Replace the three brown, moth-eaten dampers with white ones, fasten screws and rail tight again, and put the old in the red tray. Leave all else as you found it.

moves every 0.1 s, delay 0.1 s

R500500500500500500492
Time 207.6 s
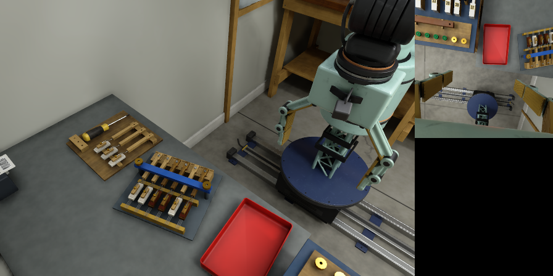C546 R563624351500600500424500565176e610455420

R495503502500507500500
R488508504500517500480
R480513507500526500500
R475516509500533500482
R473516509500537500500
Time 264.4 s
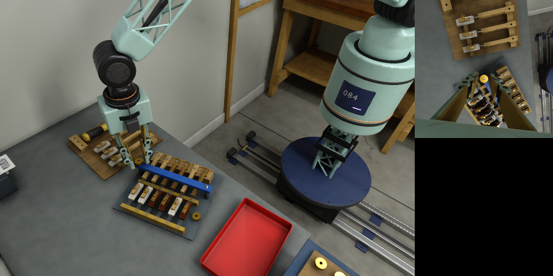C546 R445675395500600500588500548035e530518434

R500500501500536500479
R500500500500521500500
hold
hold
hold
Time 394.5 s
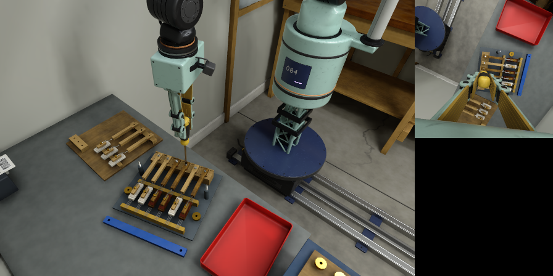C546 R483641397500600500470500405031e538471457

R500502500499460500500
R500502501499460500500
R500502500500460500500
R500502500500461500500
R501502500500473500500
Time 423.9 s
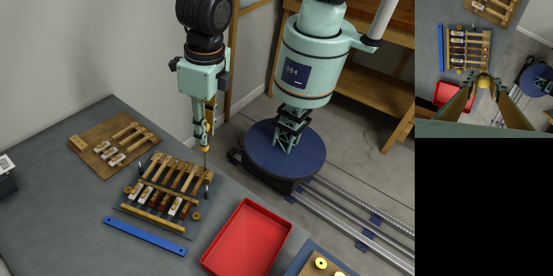C546 R498642391500600500536500593031e546469453

R500502499500459500500
R500502499500459500500
R500502500500460500500
R500502500500460500500
R500502500500460500500
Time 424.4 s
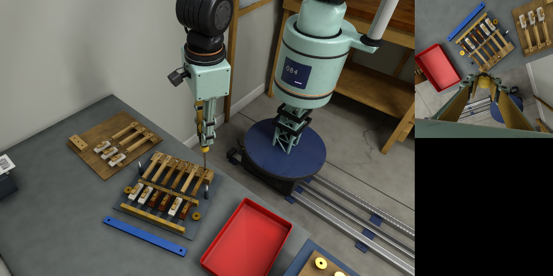C546 R498642391500600500460500592031e546469453

R500502500500459501500
R500502500500459501500
R500502500500460501500
R500502499500460500500
R500502499500459501500
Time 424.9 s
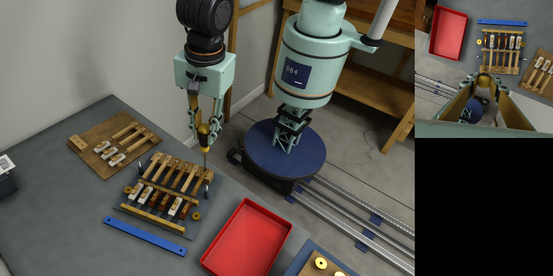C546 R498642391500600500407500538031e546469453

R500502500500460501500
R501502500500460501500
R500502500500460500500
R500502500500459500500
R500502500500459501500
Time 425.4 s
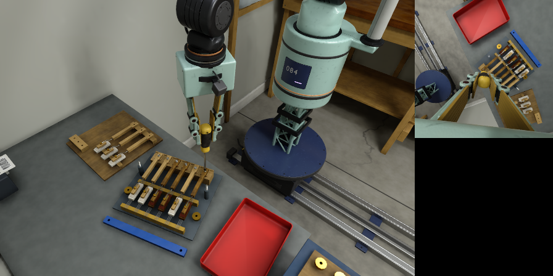C546 R498642390500600500407501463031e546469453

R501502500500460501500
R501502500500460501500
R500502500500459500500
R500502500500459500500
R500502500500460500500
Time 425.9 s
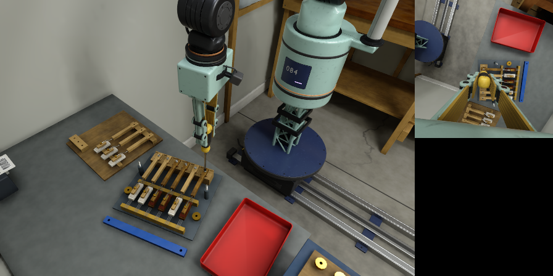C546 R499641390500600500460500408031e546469453

R501502501499460501500
R501502501499459501500
R500502500500459500500
R500502500500460500500
R500502500500464500500
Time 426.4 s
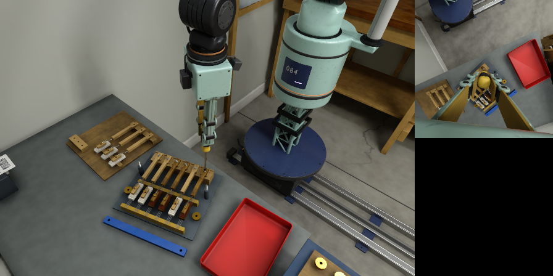C546 R499641390500600500536500407031e547469453

R500502501500478500500
hold
R500502500
hold
R500501500
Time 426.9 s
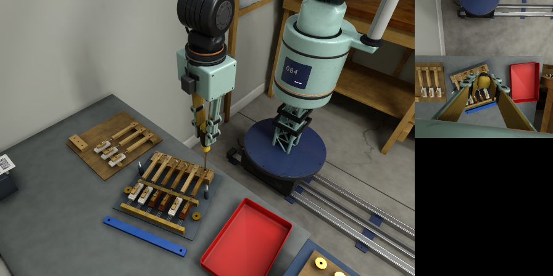C546 R499641391500600500565500424031e547469453

R500497500
R500493501499504500500
R500493500500519500500
R500497499500533500500
R500500499500539500500
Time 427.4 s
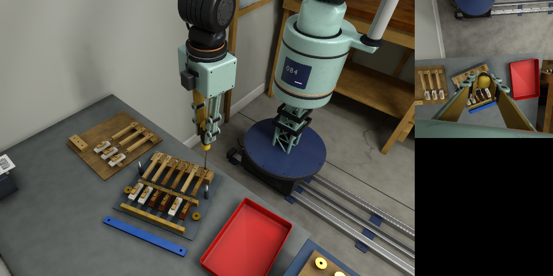C546 R499639391500600500555500416031e547468454

R500500500500540500500
R500500500500539500500
R499500499500539500500
R499499499500539500500
R500500500500540500500
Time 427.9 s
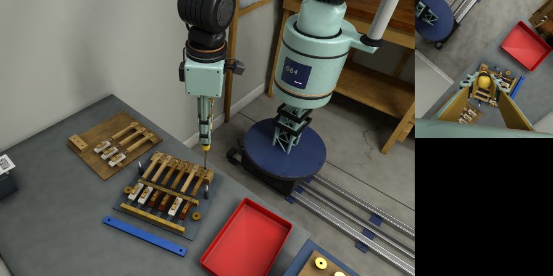C546 R499640390500600500482500402031e547468454

R500500500500540500500
R500500500500539500500
R500500500500540500500
R499500500500540500500
R499500501500540500500
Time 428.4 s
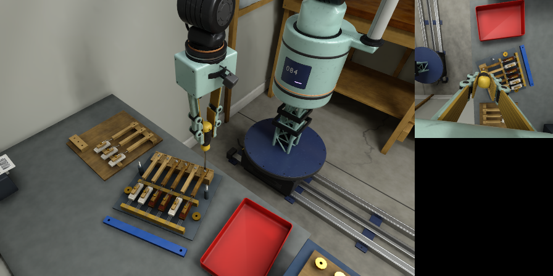C546 R499640390500600500418500442031e547468454

R500500501500540500500
R500500500500539500500
R500499500500539500500
R500499500500540500500
R500500501500540500500
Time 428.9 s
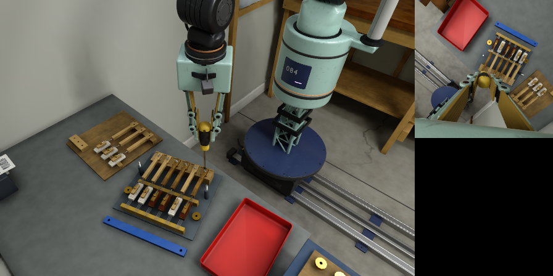C546 R498640390500600500401500515031e547468454

R500500501500540500500
R500500501500540500500
R500499500500540500500
R500500500500540500500
R500500500500539500500
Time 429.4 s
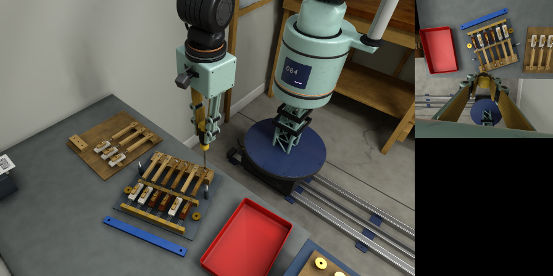C546 R498639391500600500440500580031e547468454

R500500501499540500500
R500500501499540500500
R500499500500539500500
R501499499500540500500
R501500500500540500500
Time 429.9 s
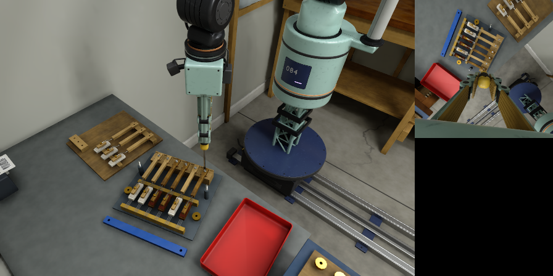C546 R498640391500600500513500599031e547468454

R501500501500540500500
R500500500500540500500
R500499500500540500500
R500500500500535500500
R500500500500519500500
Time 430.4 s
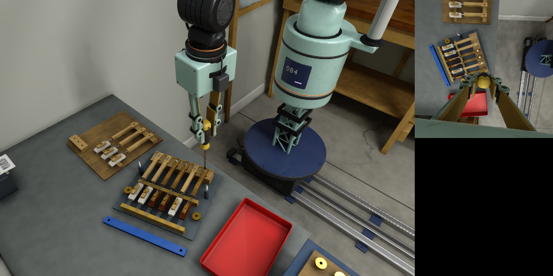C546 R499640391500600500579500561031e547468454

hold
hold
R501501500499500500500
R501503500
R500505500500501500500
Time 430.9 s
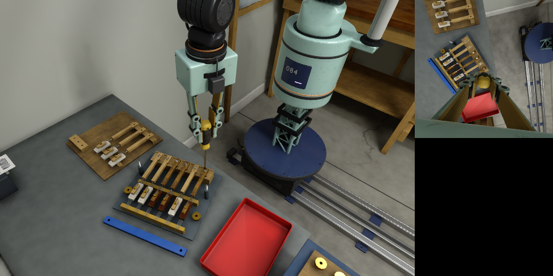C546 R499640391500600500588500547031e547468454

R500506500500498500500
R500504500500483500500
R500501500500467500500
R499501500501461500500
R499501500500460500500
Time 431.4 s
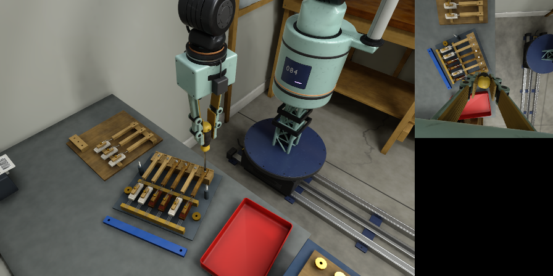C546 R499641391500600499573501568031e547468453

R500501500500460500500
R500501500500460500500
R500501500501461500500
R500501500500460500500
R500501500500460500500
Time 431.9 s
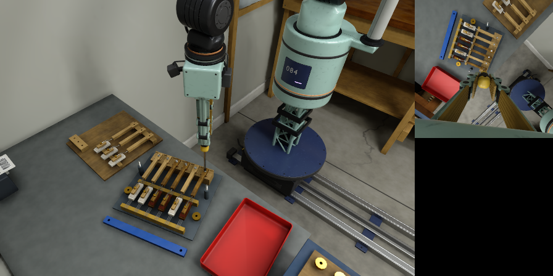C546 R498641391500600500513500599031e546469453

R500501500500460500500
R500501499501460500500
R500501499500460500500
R500501500500460500500
R500501500500460500500
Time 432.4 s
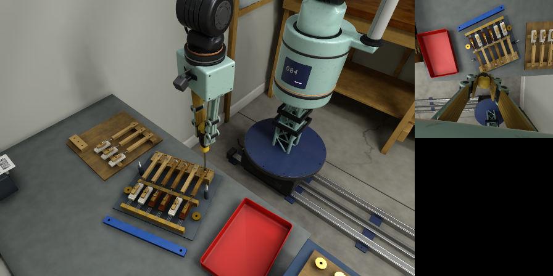C546 R498641391500600500434500575031e546469453

R500501500500460500500
R500501499500461500500
R500501499500460501500
R501501499500460501500
R500501500500460500500
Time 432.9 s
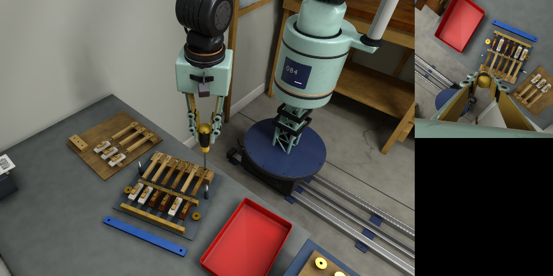C546 R498641390500600501400500507031e546469453

R500501500499460500500
R500501500499461500500
R501501500500461501500
R500501499500460501500
R500501500500460500500
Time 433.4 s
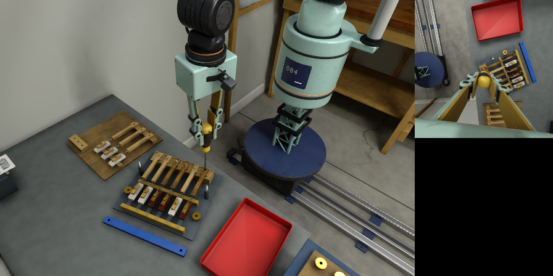C546 R499641390500600500423500436031e547469453

R500501500500460500500
R500501500499460500500
R501501500499461500500
R500501500500460500500
R500501500500460500500
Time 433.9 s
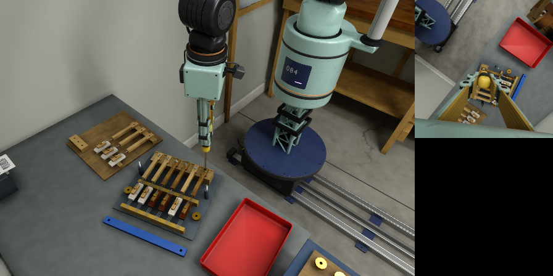C546 R499641390500600500490500400031e547469453

R500501500499460500500
R500501500499460500500
R500501500499464500500
R500501500500480500500
R500501500500494500500
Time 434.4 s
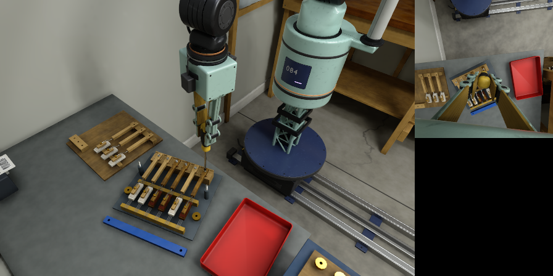C546 R499641391499600500556500417031e547469453

hold
hold
R500497500
R500493500499504499500
R500493499499518499500
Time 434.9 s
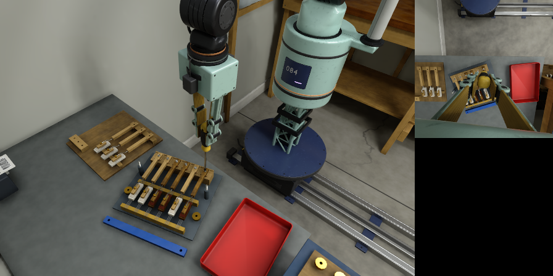C546 R499641391499600500566501424031e547468453

R499497499500532500500
R499500499500539500500
R500499500500540500500
R500499500500539500500
R500500499500539500500
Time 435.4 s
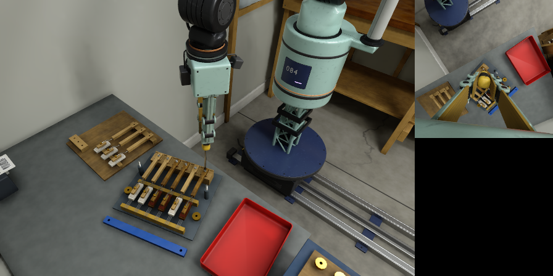C546 R499639390500600500514500401031e548468454

R499500499500540500500
R499500500500540500500
R500500500500539500500
R500500500500539500500
R499500500500540500500
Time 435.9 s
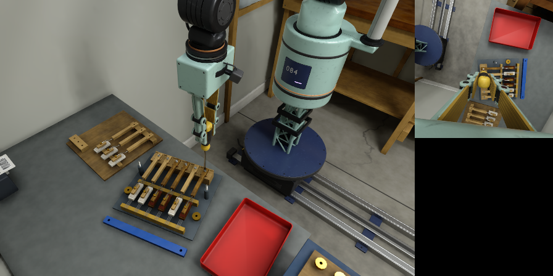C546 R499639390500600500441500419031e547468454

R499500500500540500500
R500500501500540500500
R500499501500540500500
R500499500500540500500
R500500500500539499500
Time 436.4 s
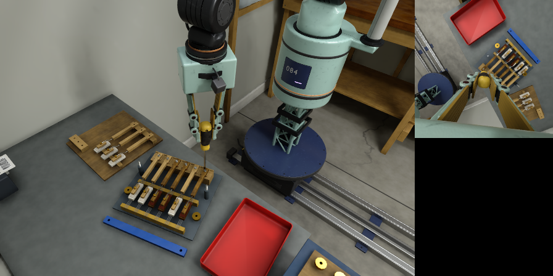C546 R499639390500600500401500484031e547468454

R500500501500540499500
R499500501500540500500
R500500500500540500500
R500500500500539500500
R500500501500539500500
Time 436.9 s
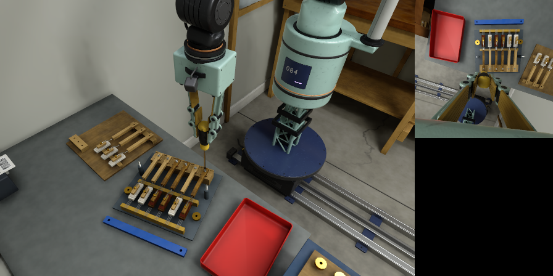C546 R498639391500600500418500557031e547468454

R500499501500540500500
R501500500500540500500
R501500500500540500500
R500500500500540500500
R500499501500540500500
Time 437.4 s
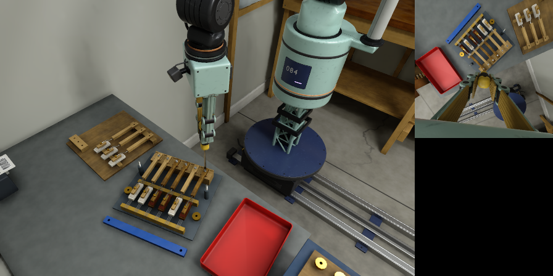C546 R499639391500600500474500596031e547468454

R500499500500539500500
R501500500500539500500
R501500500500540500500
R501500500500540500500
R500499500500540500500
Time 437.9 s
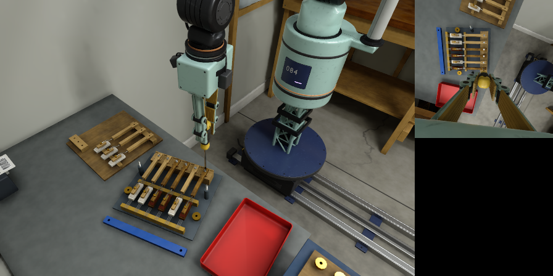C546 R499639391500600500548500588031e547468454

R500500500500536500500
R500500500499521500500
hold
R500499500500501500500
hold
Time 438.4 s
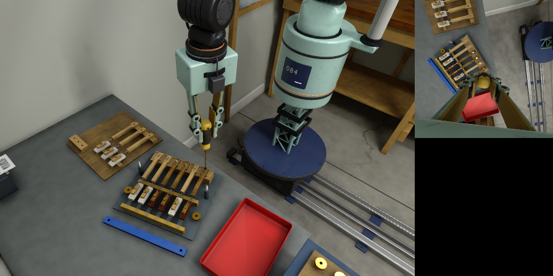C546 R499640391500600499588500547031e547467454

hold
R500501500
R500503500
R499506500
R499506500500497500500
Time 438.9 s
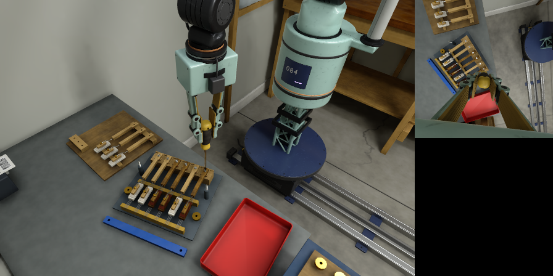C546 R499640391500600500588500547031e547468454

R500504500500483500500
R500502500500468500500
R500502500500461500500
R500502500500460500500
R500502500500460500500
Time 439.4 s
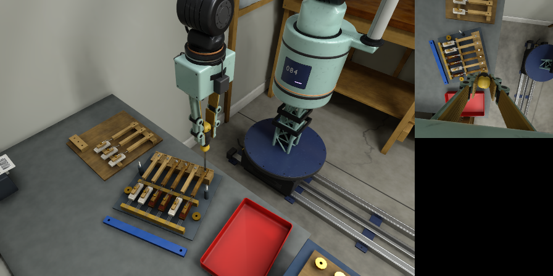C546 R498641391500600500563500578031e546469453

R500502500500459501500
R500502500500459500500
R500502500500460500500
R500502499500460500500
R500502499500460501500
